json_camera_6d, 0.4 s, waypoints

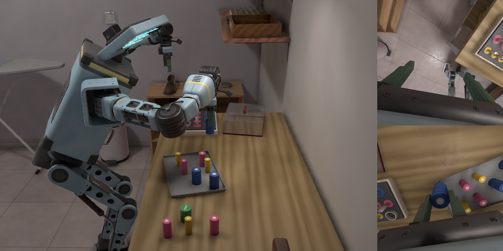R 92 -19 1586, 3 91 42, 2 42 -91, 36. L -121 -335 2108, 4 91 42, 24 40 -89, 110. Base. Camera 828, -3 -91 -42
{"right": {"position": [0.092, -0.019, 1.586], "rotation": [0.999, -0.038, 0.000, 0.016, 0.422, -0.907], "gripper": 0.036}, "left": {"position": [-0.121, -0.335, 2.108], "rotation": [0.970, -0.137, 0.199, 0.238, 0.396, -0.887], "gripper": 0.110}, "base": [0.000, 0.000, 0.000]}

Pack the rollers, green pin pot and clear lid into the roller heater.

{"right": {"position": [0.096, -0.084, 1.724], "rotation": [0.999, -0.039, 0.002, 0.019, 0.427, -0.904], "gripper": 0.000}, "left": {"position": [-0.121, -0.337, 2.110], "rotation": [0.970, -0.139, 0.201, 0.240, 0.399, -0.885], "gripper": 0.110}, "base": [0.000, 0.000, 0.000]}
